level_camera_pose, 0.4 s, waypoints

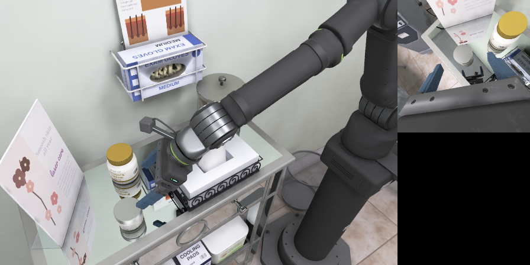R -118 539 394, -66 75 -3, -5 0 100, 100. Camera 683, 0 70 72, 100 -1 0
R471635349434575497495500600100

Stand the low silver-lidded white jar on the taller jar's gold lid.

R465642345433574495492500600100
